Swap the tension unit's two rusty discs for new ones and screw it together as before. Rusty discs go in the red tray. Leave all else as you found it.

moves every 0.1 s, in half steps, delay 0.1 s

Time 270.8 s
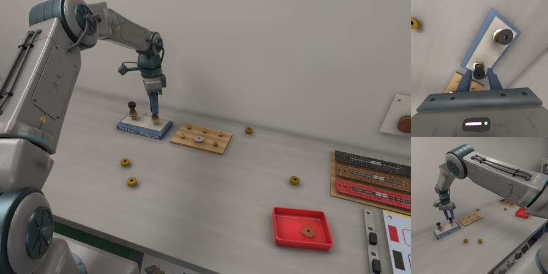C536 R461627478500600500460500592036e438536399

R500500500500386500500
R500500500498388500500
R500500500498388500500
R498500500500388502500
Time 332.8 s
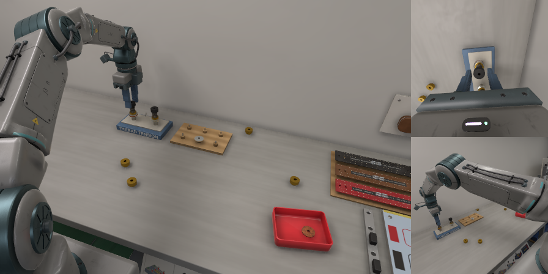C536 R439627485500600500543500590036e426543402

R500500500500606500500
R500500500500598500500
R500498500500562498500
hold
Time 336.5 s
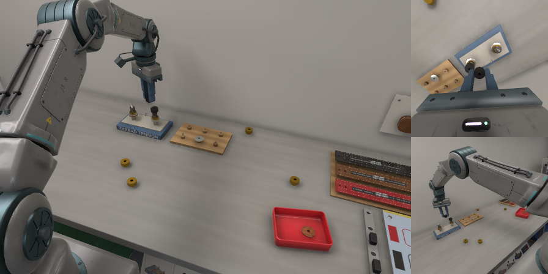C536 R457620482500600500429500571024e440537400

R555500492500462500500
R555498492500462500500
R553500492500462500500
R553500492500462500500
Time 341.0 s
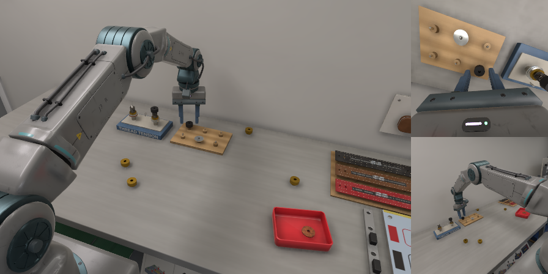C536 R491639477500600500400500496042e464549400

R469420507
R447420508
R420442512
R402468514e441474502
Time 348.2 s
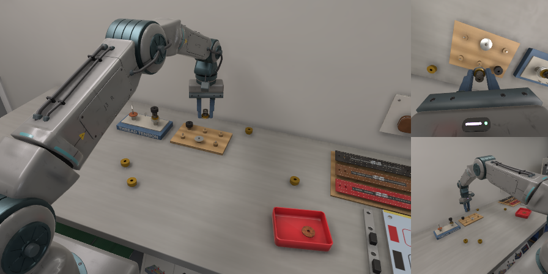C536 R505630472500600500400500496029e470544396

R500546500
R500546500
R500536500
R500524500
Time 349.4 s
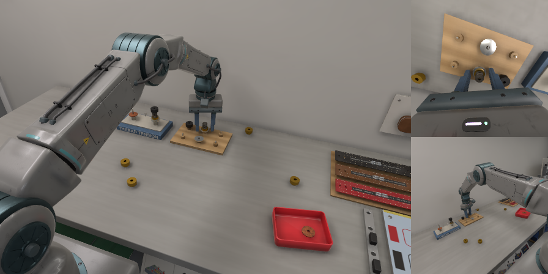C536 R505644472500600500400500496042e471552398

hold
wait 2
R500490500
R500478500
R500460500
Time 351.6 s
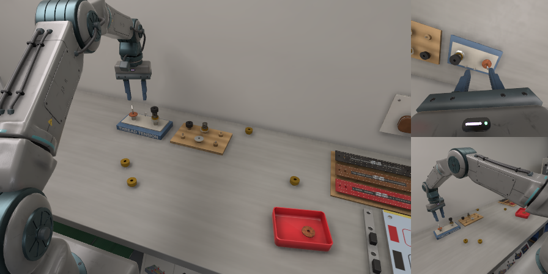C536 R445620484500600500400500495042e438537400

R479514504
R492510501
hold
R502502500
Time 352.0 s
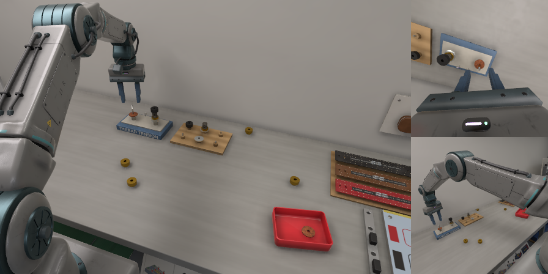C536 R439623485500600500400500495042e436539401

hold
hold
R500500500
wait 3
R500506500
R500516500
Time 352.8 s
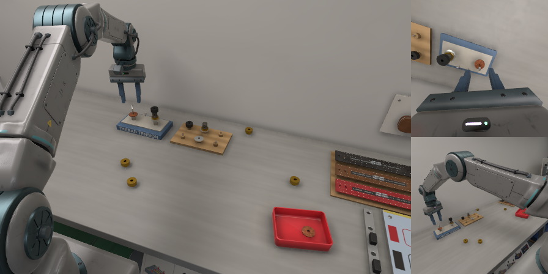C536 R439624485500600500400500495042e436540401

R500530498
R500540498
R500544500
R500542500
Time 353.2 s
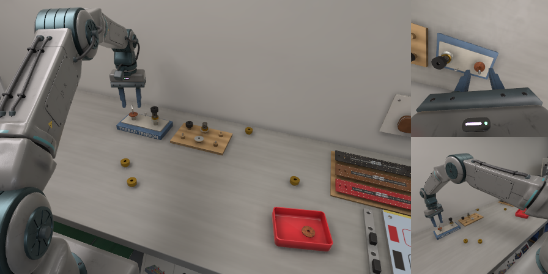C536 R439629485500600500400500495042e436542402

R500530500
R500518500
R500508500
R500506500
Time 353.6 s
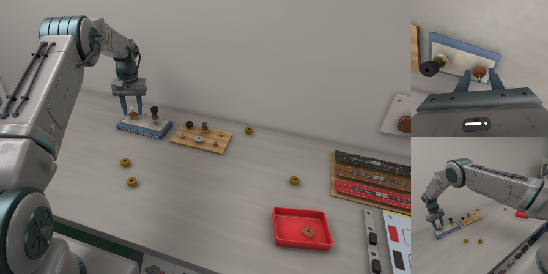C536 R439636485500600500400500496042e436546403

hold
hold
R502500500500500500481
hold
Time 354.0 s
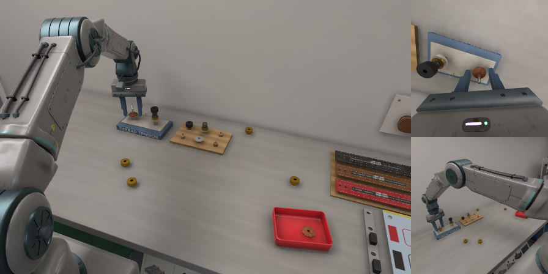C536 R439637485500600500400500496042e436546403

R500500498
hold
hold
hold
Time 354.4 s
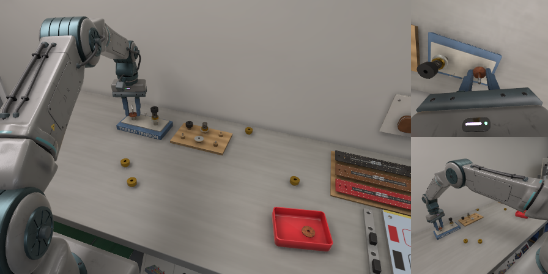C536 R439637485500600500400500496029e436546403

R500490500
R500480500
R500466500
R500460500
R500464500
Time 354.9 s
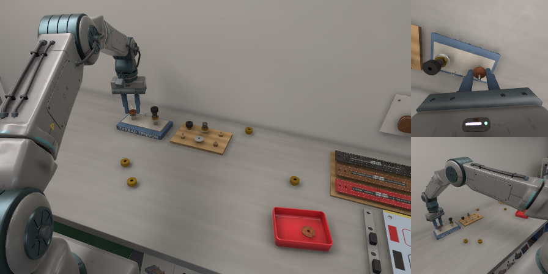C536 R439633485500600500400500496029e436544403

R500474500
R500484500
R500492500
hold
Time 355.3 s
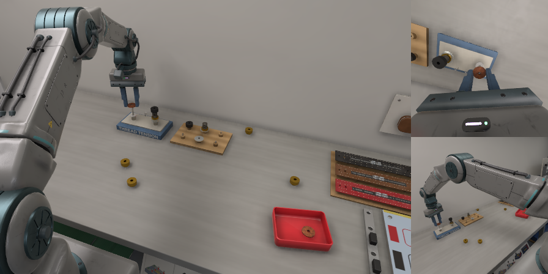C536 R439627485500600500400500495029e436541401

hold
hold
R500490500
R504480496
R518470482
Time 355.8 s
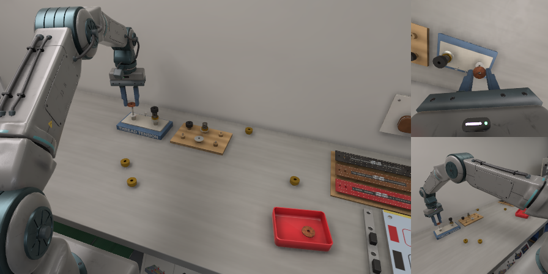C536 R439626485500600500400500495029e436541401

R534466467
R547472457500510500500
R552486449498520500500
R563496438498524500500
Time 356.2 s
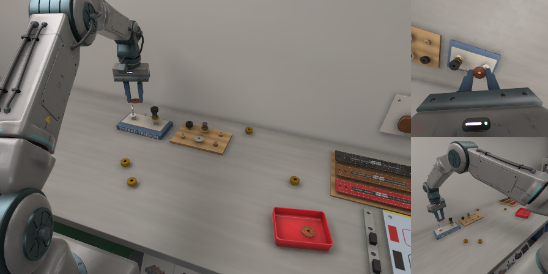C536 R446620479500600500400500498029e438531397

R574498429500526500500
R579498424500524500500
R577498424500524500500
R576498426500524500500
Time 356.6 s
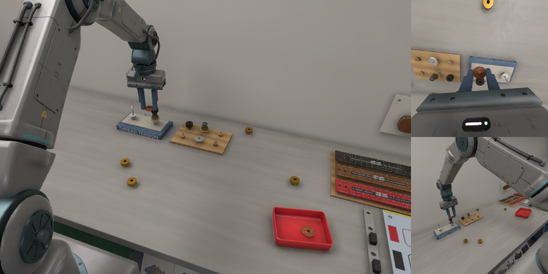C536 R460620465500600500401500516029e444520389

R579498424500522500500
R579500424498522500500
R577500424498522500500e523474470
R576498426500522500500e523476470
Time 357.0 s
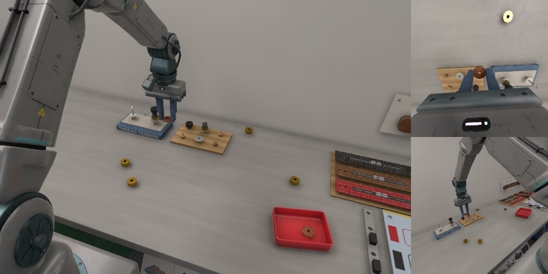C536 R477620449500600500406500533029e451511381

R576498426500524500500
R579500424500524500500
R579500424498522500500
R578500426498522500500
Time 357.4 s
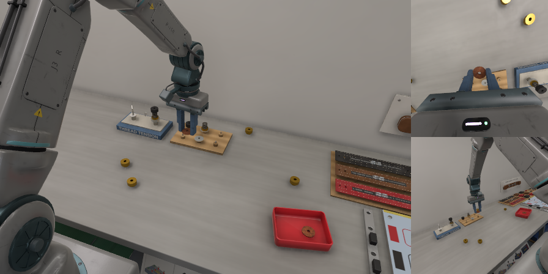C536 R494620432500600500413500549029e456507374

R576500426500522500500
R577498424500522500500
R577498424500524500500
R578500426500524500500
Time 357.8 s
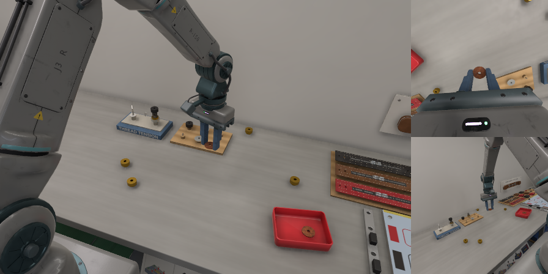C536 R511620416500600500422500562029e464504368

R578500426498522498500
R576500426498522498500
R576500426500522500500
R578500426500522500500
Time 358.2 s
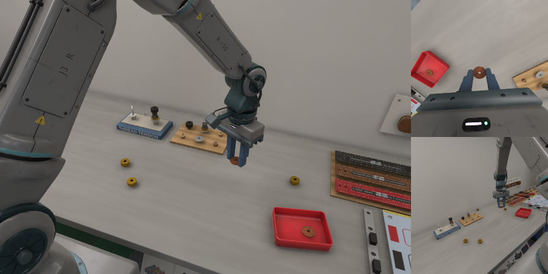C536 R528620400500600499434501575029e472504363

R578500426500524500500
R574500427500526500500
R570502429500526500500
R565510437500524498500
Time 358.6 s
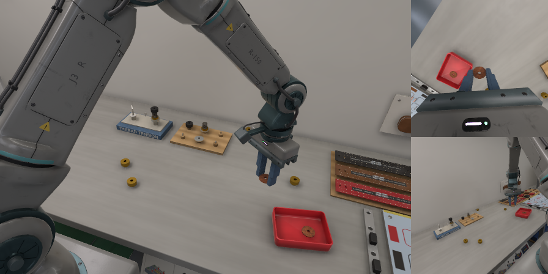C536 R544620384499600500448500586029e481506359

R556522446500518498500
R545536458500510500500
R531546469
R518538484
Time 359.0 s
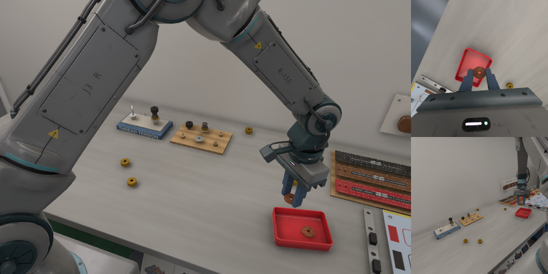C536 R556624372500600500460500592029e490511356

R505524494
R500512500
R500506500
hold
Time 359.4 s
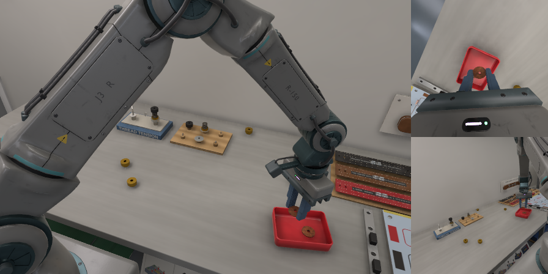C536 R559630370500600500461500592029e494514356

R498502500
hold
hold
hold
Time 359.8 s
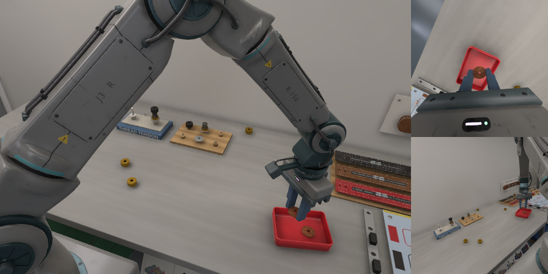C536 R559631370500600500460500592029e494514356

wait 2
R500508500
R500518500
R500534500
R502548500
R502554500
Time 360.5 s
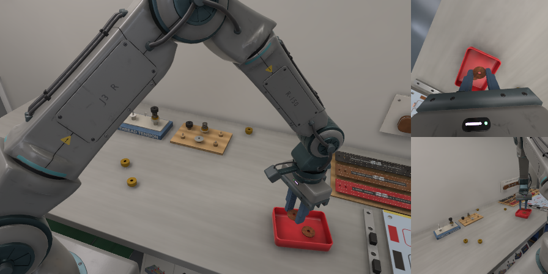C536 R559635370500600500460500592029e496517357

R500550500
R498536500e511522513
R500522500e505514511
R500512500
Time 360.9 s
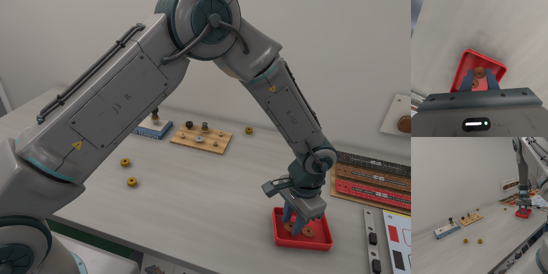C536 R559645370500600500461500592029e500522359

R500506500
R500502500
hold
hold
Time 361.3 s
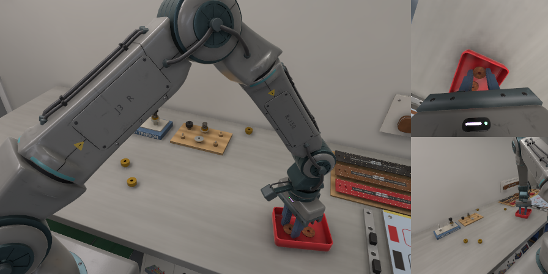C536 R559647370500600500461500592029e500524360

R500500500500500500510
R500500500500500500509
hold
hold
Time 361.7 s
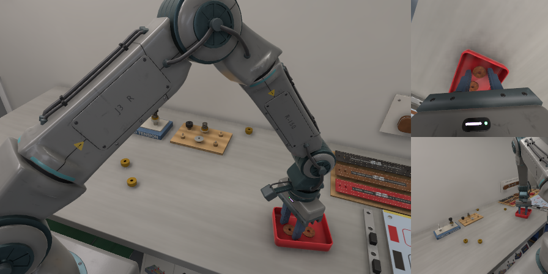C536 R559647370500600500461500592038e500524360

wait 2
R500490500
R500476500
R500456500
R498436502
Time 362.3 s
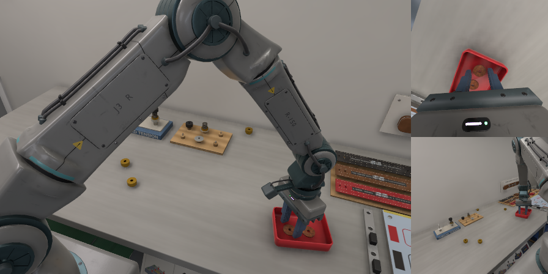C536 R559645370500600500460500592038e499522359

R493416511
R486408523
R476422538500494500500
R469444549500486500500
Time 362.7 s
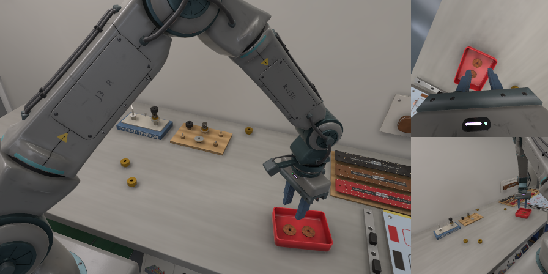C536 R557628372500600500460500592038e492513358

R464468553500476500500
R462484556500468500500
R455494568500464500500
R447500585500464502500
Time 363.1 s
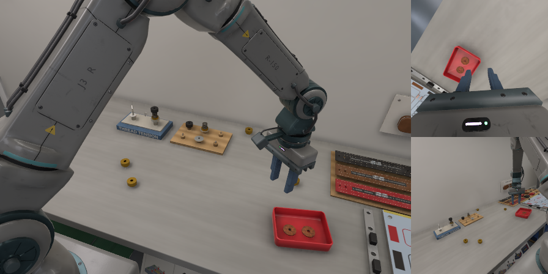C536 R550620383500600500446500584038e484508359

R442502592500464500500
R440500592500464500500
R440500590500464500500
R440500590500464500503
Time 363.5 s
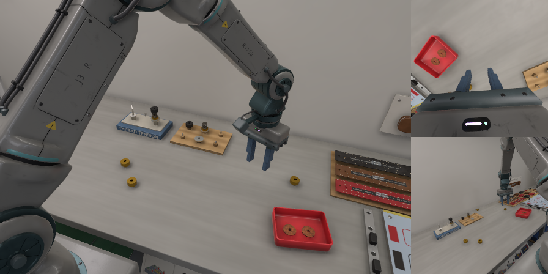C536 R539620400500600500428500569038e478508364

R440502592500464500500
R440500592500464500500
R440500590500464502500
R440500590500464502500
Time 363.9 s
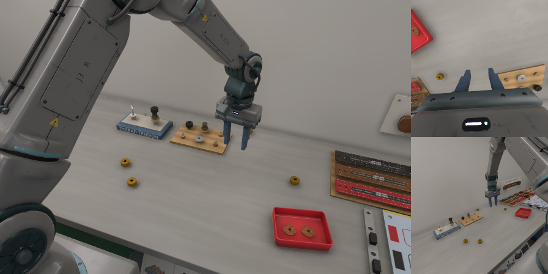C536 R526620419500600500412500547041e473511371

R440500592500464500500
R440502590502464500500
R450504577502464500500
R459508562500464500500
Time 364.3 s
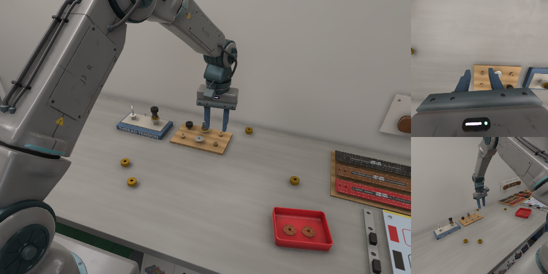C536 R512620441500600499402500518041e469516379

R464518554500470500500
R464530554502480500500
R471548543500490500500
R481556530500496500500
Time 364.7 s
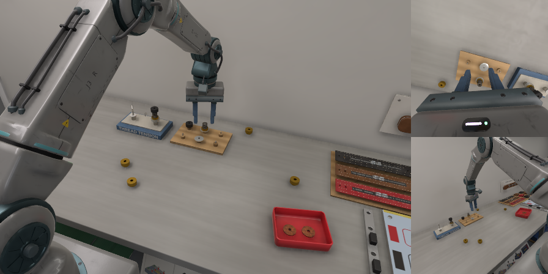C536 R503623454500600500400500497041e467523386

R490548515
R495530506
R498514500
R500508498
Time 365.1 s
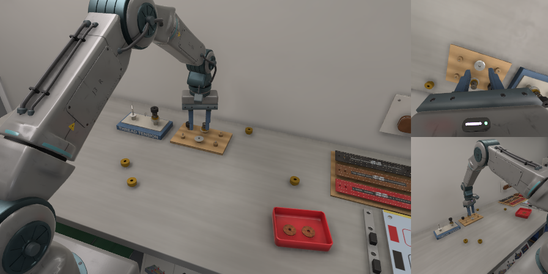C536 R500633459500600500400500495041e467530390

hold
hold
R500500500
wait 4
R500508500
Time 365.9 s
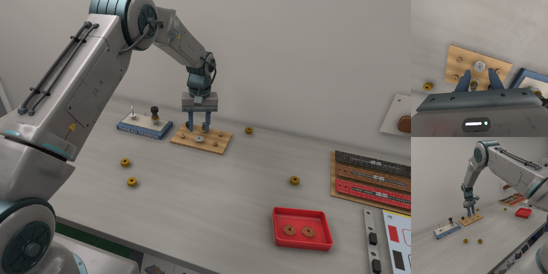C536 R500634458500600500400500495041e468531390

R500516500
R500530500
R500536500
R500532500
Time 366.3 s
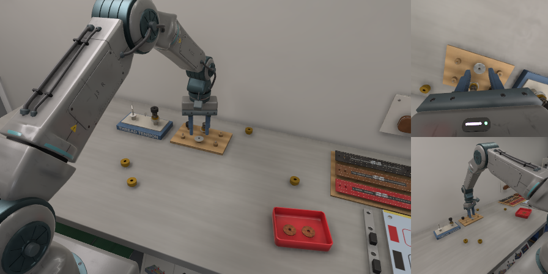C536 R500638458500600500400500495041e468532391

R500522500
R500512500
R500508498
hold
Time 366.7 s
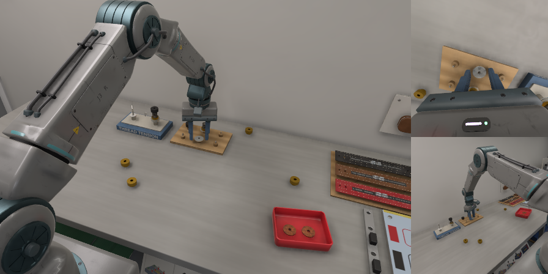C536 R500643459500600500400500495041e469535393

hold
R500500500500500500482
hold
hold
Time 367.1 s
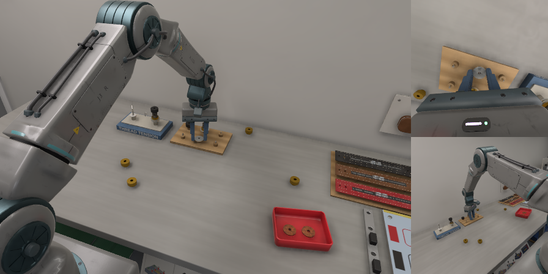C536 R500644458500600500400500495029e469536393

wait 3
R500488500
R500476500e490486495
R498454500e487476491
R496434502e488466485
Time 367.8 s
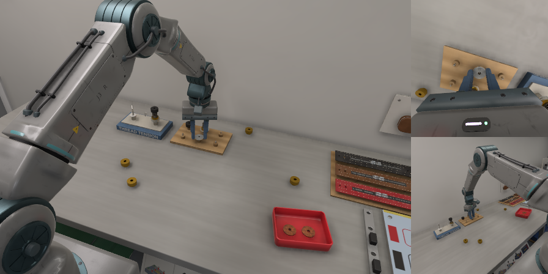C536 R500641458500600500400500495029e468534392

R491410505e484456480
R483400510
R464402518
R443414526
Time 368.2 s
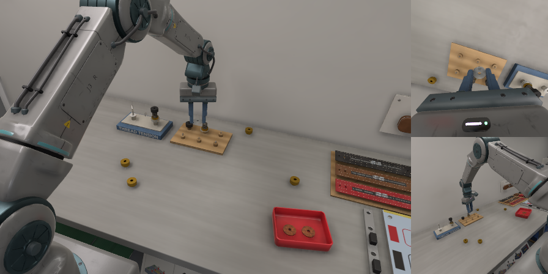C536 R498624459500600500400500495029e464526388

R422442534
R407472540
R401490544
R399498546
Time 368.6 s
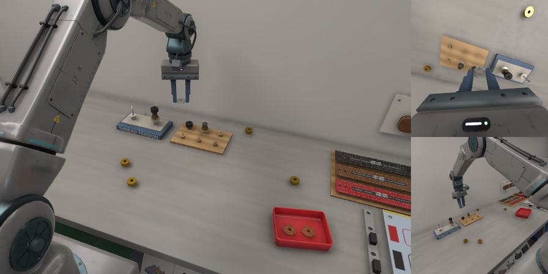C536 R483610466500600500400500495029e456522388

R399500546
R399502546
R399502544
R403504544
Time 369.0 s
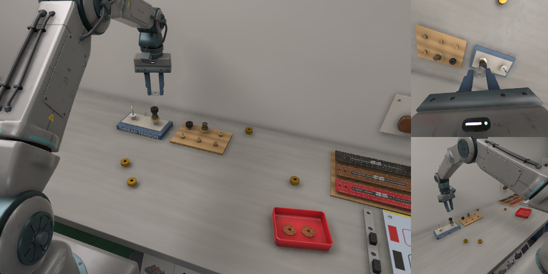C536 R461610476500600499400500495029e446526393

R416510537
R432514531
R458516520
R479516508
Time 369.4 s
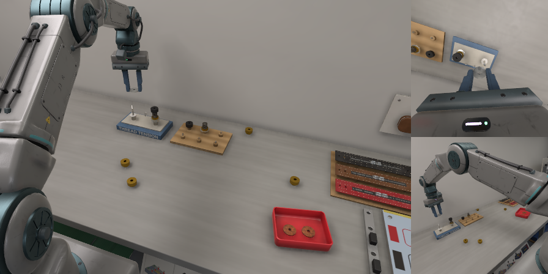C536 R444612483500600499400500495029e437534398

R494512501
R498504500
hold
R500500500
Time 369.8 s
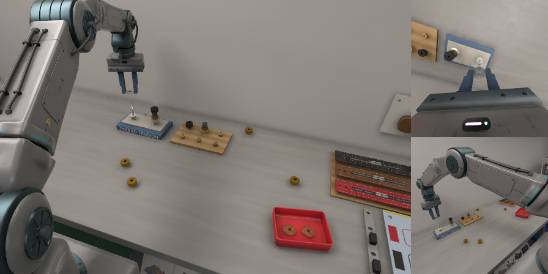C536 R439614485500600499400500495029e436537400

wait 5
R500508500
R500520500
R500538500
R502548500
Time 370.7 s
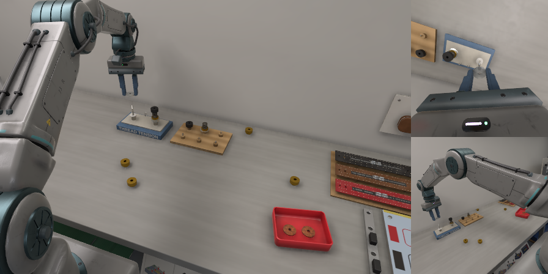C536 R439617485500600500400500495029e436537400

R502542498
R500528500
R500516500
R500510500
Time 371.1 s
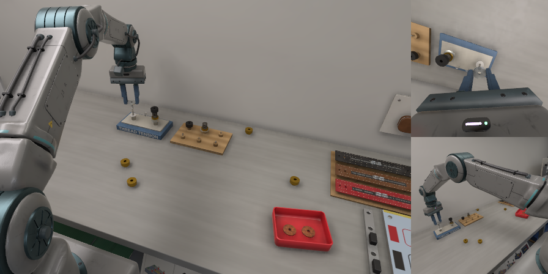C536 R439625485500600499400500495029e436541401

hold
hold
hold
R500502500
R500506498
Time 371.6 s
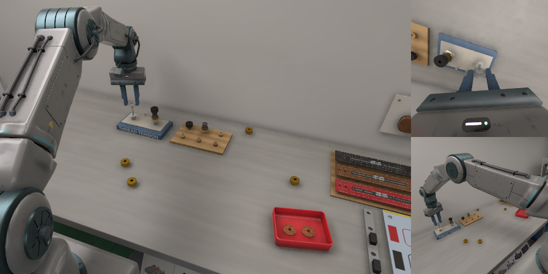C536 R439626485500600500400500495029e436541401

R500510498
R500510500
R500510500
R500510500
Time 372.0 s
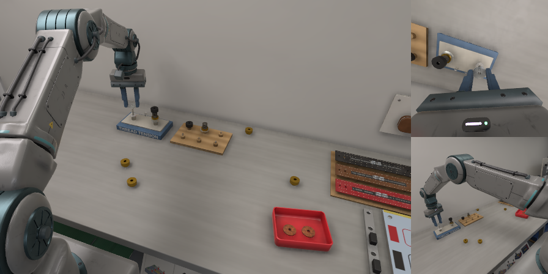C536 R439628485500600499400500495029e436542402

R500510500
R500512500
R500512500
R500512498
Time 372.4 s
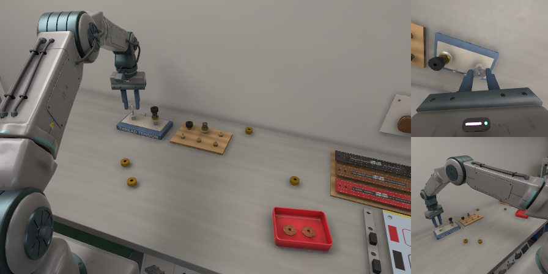C536 R439630485500600500400500495029e436543402

R500510498
R500510500
R500510500
R500512500
